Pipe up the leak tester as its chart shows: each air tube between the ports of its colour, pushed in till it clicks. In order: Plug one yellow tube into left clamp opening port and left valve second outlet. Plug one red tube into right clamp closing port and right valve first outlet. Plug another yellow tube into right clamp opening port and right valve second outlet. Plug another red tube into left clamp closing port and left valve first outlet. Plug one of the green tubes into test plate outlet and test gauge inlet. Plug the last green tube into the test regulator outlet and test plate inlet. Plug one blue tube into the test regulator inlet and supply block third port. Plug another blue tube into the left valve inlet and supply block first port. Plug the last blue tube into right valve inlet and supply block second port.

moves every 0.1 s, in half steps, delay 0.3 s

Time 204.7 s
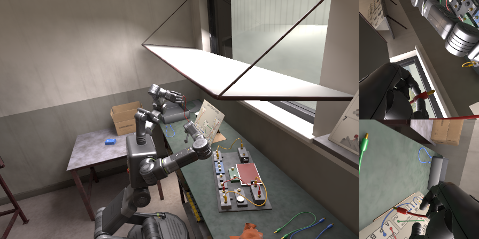C525 R504717634558569544430515570014t517527607i517567608m506544574r490540566l478539559e510676522 L491640620582544537459500591001t519466606i518444609m506455563r490457556l478458551e439670678

R508498490484508509500
R509500489491504505500
R506500492497502503500
R503498494
hold
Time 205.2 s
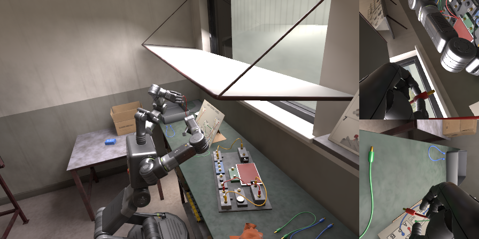C525 R505718632553581525434521572014t517527607i517567608m506544574r490540566l478539559e508673528 L491640620582544537459500591001t519466606i518444609m506455563r490457556l478458551e439670678

hold
hold
hold
hold
hold
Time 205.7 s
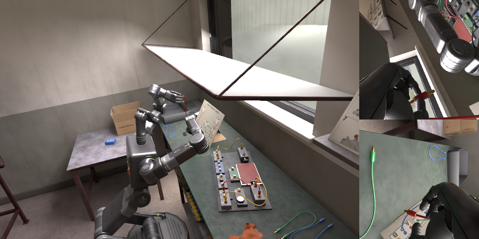C525 R506718632553581525434521572014t517527607i517567608m506544574r490540566l478539559e508674527 L491640620582544537459500591001t519466606i518444609m506455563r490457556l478458551e439670678

hold
R492494491504496499500
R484490485510494499500
R478488479519488497500
R478494479524484494500
